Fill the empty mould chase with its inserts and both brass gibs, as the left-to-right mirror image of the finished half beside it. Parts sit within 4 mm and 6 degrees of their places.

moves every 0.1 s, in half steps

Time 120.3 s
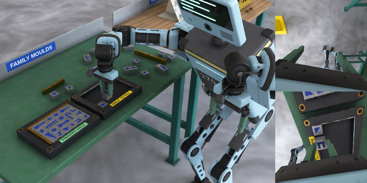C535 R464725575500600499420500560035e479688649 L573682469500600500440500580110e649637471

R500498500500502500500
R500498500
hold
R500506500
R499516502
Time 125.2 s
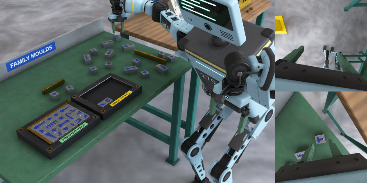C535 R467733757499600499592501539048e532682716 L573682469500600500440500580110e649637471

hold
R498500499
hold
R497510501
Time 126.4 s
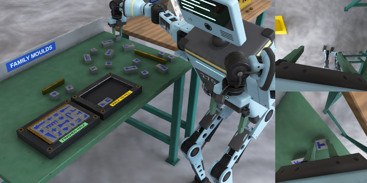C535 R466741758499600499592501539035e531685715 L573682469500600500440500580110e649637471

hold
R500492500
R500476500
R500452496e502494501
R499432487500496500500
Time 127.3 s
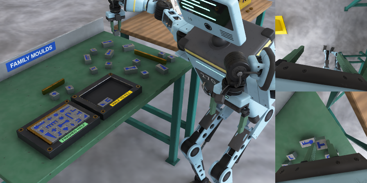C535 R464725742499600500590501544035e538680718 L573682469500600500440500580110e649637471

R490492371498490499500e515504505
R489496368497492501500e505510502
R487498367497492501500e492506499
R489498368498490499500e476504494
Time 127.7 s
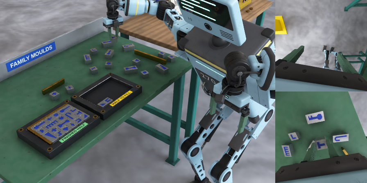C535 R463724718499600500587501549035e540681718 L573682469500600500440500580110e649637471

R487498367498490499500
R487498367498490499500
R490498366498490499500
R489498368498490499500
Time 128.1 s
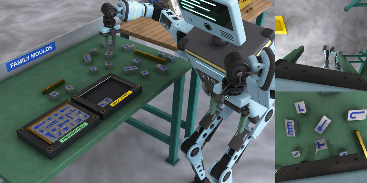C535 R460724685499600500582500557035e531681715 L573682469500600500440500580110e649637471

R488498370498490499500e434514471
R489500368498492499500e427518463
R491500369499492502500
R490500371500490500500
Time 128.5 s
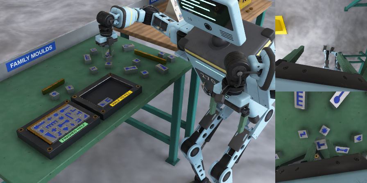C535 R458723656499600500578501562035e515684707 L573682469500600500440500580110e649637471

R490500371498490499500
R490500371498490499500
R490500371500490500500
R490500371500490500500
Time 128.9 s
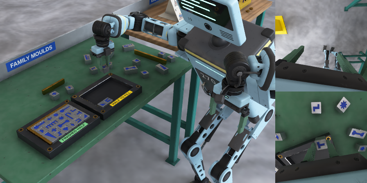C535 R456724628500600500573500568035e497687691 L573682469500600500440500580110e649637471

R490502371499492502500e435510405
R490502371499492502500e442502399
R489502372500490500500
R491502373500490500500
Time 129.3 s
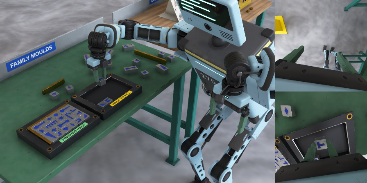C535 R453724599500600500568500573035e484689668 L573682469500600500440500580110e649637471

R492502382500490500500
R494504401497492501500
R495502423497492501500
R494500449
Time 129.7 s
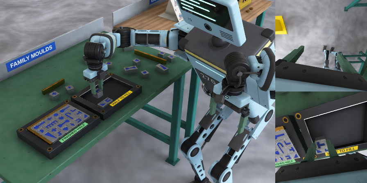C535 R452725577500600500563500577035e479690648 L573682469500600500440500580110e649637471

R496500470500496500500
R499500488
hold
hold
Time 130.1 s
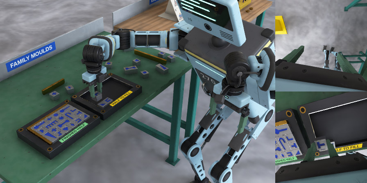C535 R452726573500600500562500579035e478690644 L573682469500600500440500580110e649637471

hold
R499508502
R501518503
R501530503
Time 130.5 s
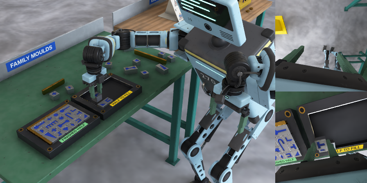C535 R452728573500600500562500578035e478691644 L573682469500600500440500580110e649637471

R500536500
R501532498
R501522494
R501514492
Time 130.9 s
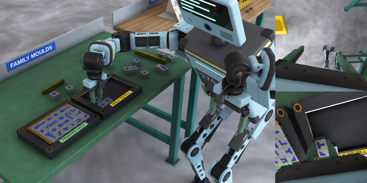C535 R452734573500600500562500578035e479694645 L573682469500600500440500580110e649637471

R501506494
hold
R501502498500500500510
R501502498500500500508
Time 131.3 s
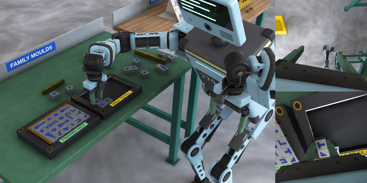C535 R452736572500600500562500578044e479694644 L573682469500600500440500580110e649637471

R500498500
R499486502
R499474506500498500500
R497472521500494500500
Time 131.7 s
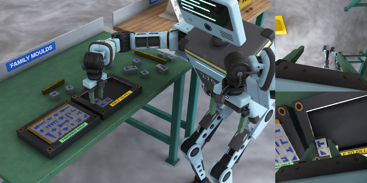C535 R452733572500600500562500579043e478693644 L573682469500600500440500580110e649637471

R495474540500486500505
R490480566500478500500
R486488590500474500500
R483494611500474500500
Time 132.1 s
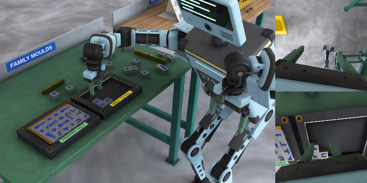C535 R450728586499600500549501587048e480691656 L573682469500600500440500580110e649637471

R484498620500472500500
R482500623501472498500e534488594
R483500622501472498500
R482498623500472500500
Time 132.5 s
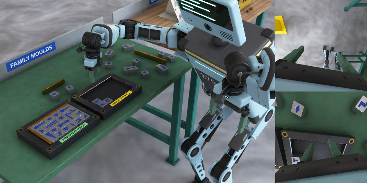C535 R446728613500600499529501596048e488690677 L573682469500600500440500580110e649637471

R482500623500472500500
R482502623500472500500
R482502623502472501500
R484502624502472501500
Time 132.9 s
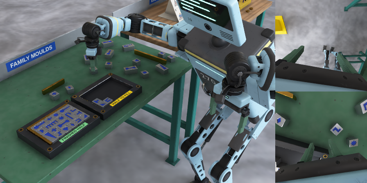C535 R442729640499600499508501600048e498688692 L573682469500600500440500580110e649637471

R482502623500470500500
R482504623500470500500
R483506622502472501500
R483506622502472501500
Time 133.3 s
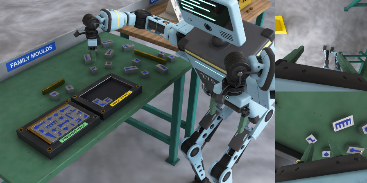C535 R438730668499600499486501599048e507686701 L573682469500600500440500580110e649637471

R482506623502472501500
R484506624503472499500
R484508620503472499500
R485508603500472500500
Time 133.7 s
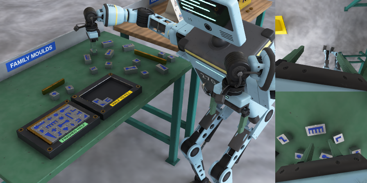C535 R434731691500600499468501595048e511685704 L573682469500600500440500580110e649637471

R489506583500474500500
R492504558502480501500
R493502534502484501500
R494502517
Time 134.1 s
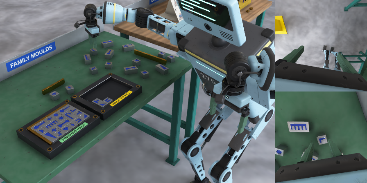C535 R432732708500600499451501587048e509685703 L573682469500600500440500580110e649637471

R498500505
hold
hold
R501514498
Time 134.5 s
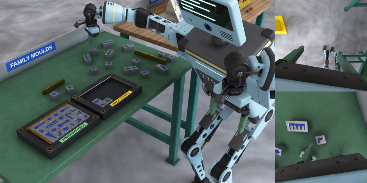C535 R432733709499600499450500587048e509686702 L573682469500600500440500580110e649637471

R501530498
R501538498498500499500
R500534500
R500524500
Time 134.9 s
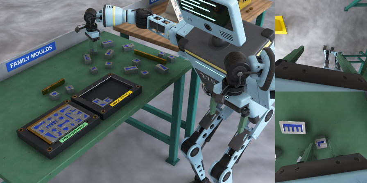C535 R432740709500600498450501587048e509686703 L573682469500600500440500580110e649637471

R500512500500500500460
R500502500500500500460
R500500500500500500460
hold
R500498500
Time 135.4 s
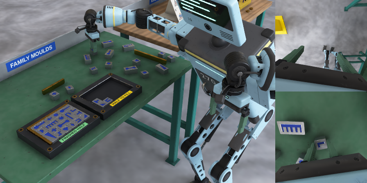C535 R432741709500600498450501587035e509686703 L573682469500600500440500580110e649637471

R500484500
R499466497500498500500
R500444491500490500500
R504430477500478500500
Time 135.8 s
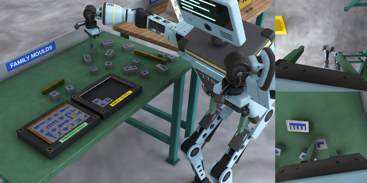C535 R432732707500600498446501584035e509686702 L573682469500600500440500580110e649637471

R507438442500466500500
R509458406500458500500
R509478388500454500500
R511490382498454499500
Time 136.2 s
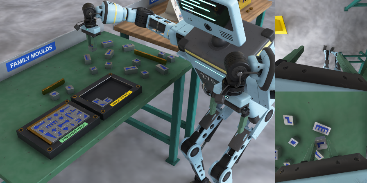C535 R434724690500600499424500565035e509685702 L573682469500600500440500580110e649637471

R510494380498454499500
R512496380498452499500
R512498380498452499500
R511498382498454499500e468502468 Le500498500
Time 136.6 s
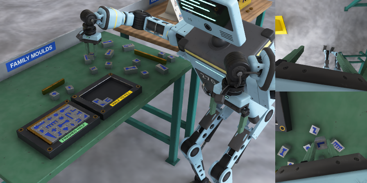C535 R437724661500600499405501530035e504687698 L573682469500600500440500580110e649637471

R511498382500454500500
R510496375499452502500
R512500376500452500500
R511500382498454499500
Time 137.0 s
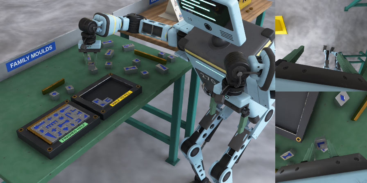C535 R439723635500600499400500495035e495688688 L573682469500600500440500580110e649637471

R513500383500454500500
R513500383500454500500
R511500382500454500500
R511502382499454502500e466500424
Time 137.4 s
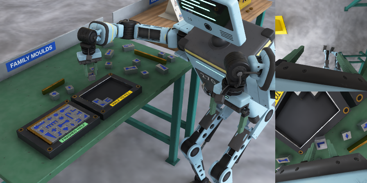C535 R442724609500600499408500460035e486690673 L573682469500600500440500580110e649637471

R511504382499454502500
R511504387500454500500
R510504399500456500500
R508502418499460502500
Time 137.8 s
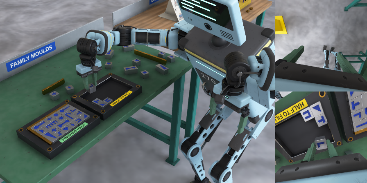C535 R444725585500600500427500431035e480690654 L573682469500600500440500580110e649637471

R506500443500468500500
R505500465500476500500
R502500481
hold
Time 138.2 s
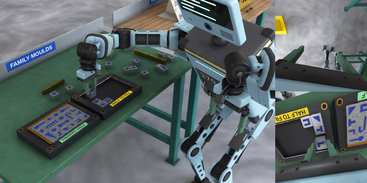C535 R445725578500600500438499422035e479690646 L573682469500600500440500580110e649637471

R500498500500500500500
hold
R501500503
R501508503
R502520501
R502532501
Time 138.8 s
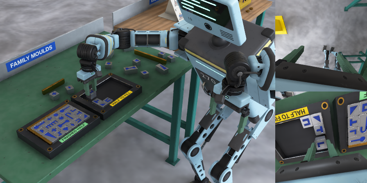C535 R445728579500600500438500422035e479691647 L573682469500600500440500580110e649637471

R500536500
R501530498
R502522495
R501512492
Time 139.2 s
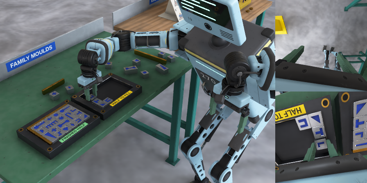C535 R445735578500600499438499422035e479694647 L573682469500600500440500580110e649637471

R501506494
R502502496
R501502498500500500510
R501500498500500500508
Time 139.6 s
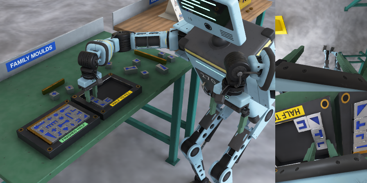C535 R445736577500600500438500422037e479694646 L573682469500600500440500580110e649637471

hold
hold
R499498502
R499488502
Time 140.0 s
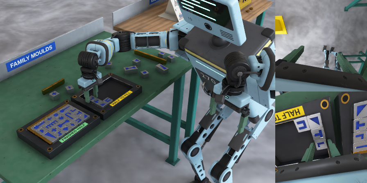C535 R445736577500600500438500422043e479694646 L573682469500600500440500580110e649637471

R500474504
R504470520500502500500
R511474540500504500540
R519480565500508500500
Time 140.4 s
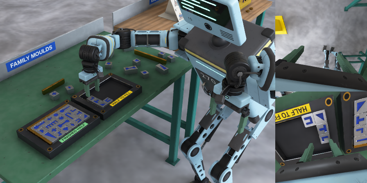C535 R447730583500600500436499423059e479692650 L573682469500600500440500580110e649637471

R523488589500510500500
R527494606500510500500
R532498615499510497500
R533498618499510497500
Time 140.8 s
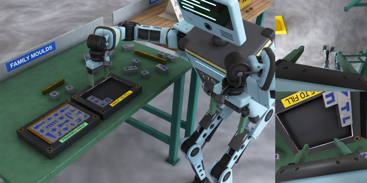C535 R452728604499600499431499428083e486691672 L573682469500600500440500580110e649637471

R532498620500510500500
R532500620501510498500
R532502620501510498500
R532500620500510500500
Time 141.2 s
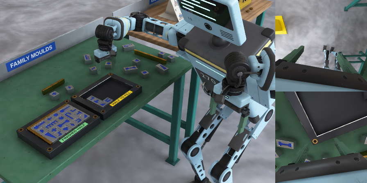C535 R459729630499600499426499433083e501688695 L573682469500600500440500580110e649637471

R534500619500512500500
R533502618501512498500e594478573
R533504618501510498500e594484560
R532502620500510500500e599486553
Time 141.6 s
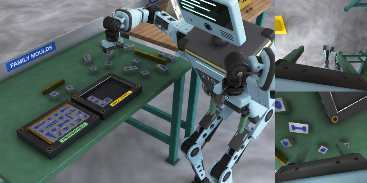C535 R466729656499600499420499440083e522682711 L573682469500600500440500580110e649637471

R532504620501510498500
R532504620501510498500
R532506620502510501500
R533504618502510501500e586490519
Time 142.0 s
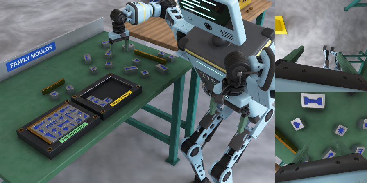C535 R474730686499600499415499447083e543678719 L573682469500600500440500580110e649637471

R533506618501510498500e573498513
R532506620500510500500e568500509
R531508617500510500500e555498505
R529506601501510498500e540500503
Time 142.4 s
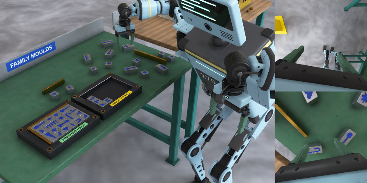C535 R481732712500600498411499454083e558678721 L573682469500600500440500580110e649637471

R523504581502510501500e532500501
R517504556502508501500e520500500
R510504535503506499500
R503502517
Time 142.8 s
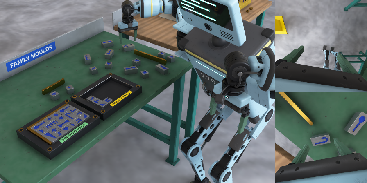C535 R484733722499600499409499458083e562678721 L573682469500600500440500580110e649637471

R499500506500500500500
hold
hold
R501514498
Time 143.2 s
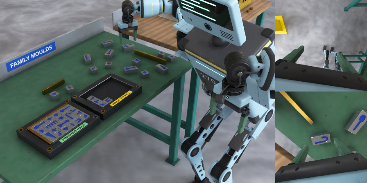C535 R484733723499600499409499458083e562678721 L573682469500600500440500580110e649637471

R501530498
R501534498500502500500
R501532498
R500522500
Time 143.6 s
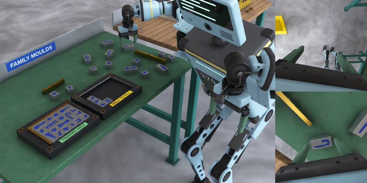C535 R485740723500600499409499459083e562679721 L573682469500600500440500580110e649637471

R500512500500500500460
R500504500500500500460
R500502500500500500460
R500500500500500500490
R500498500500500500490
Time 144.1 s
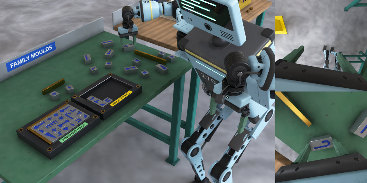C535 R485741723500600499409499459071e562679721 L573682469500600500440500580110e649637471

R500484500500500500490e502504501
R499466497
R497442492500506500500
R495424478500512500500
